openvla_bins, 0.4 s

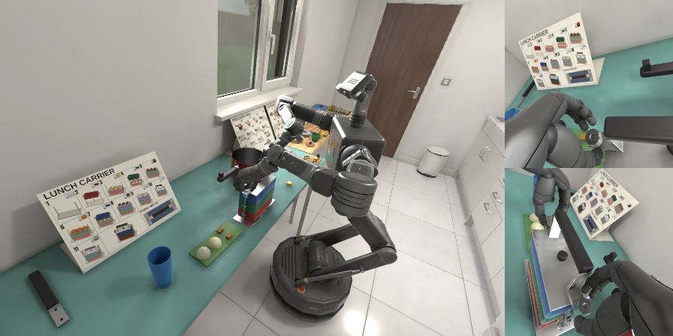R 88 -4 1124, -8 93 35, -96 2 -26, 33, tips 15 23 124, 24 70 126, 6 71 126, -10 40 66, -22 39 59. L -26 85 960, -11 75 65, 99 11 4, 32, tips 14 -23 124, 24 -70 125, 6 -70 125, -10 -41 66, -22 -39 59. Base. Camera 764, 9 -85 -51

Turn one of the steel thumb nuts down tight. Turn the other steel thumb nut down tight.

128 129 130 128 128 128 86 128 128 128 128 128 128 128 128 128 128 128 128 128 128 128 127 130 129 128 128 128 85 128 128 128 128 128 128 128 128 128 128 128 128 128 128 128 128 128 128
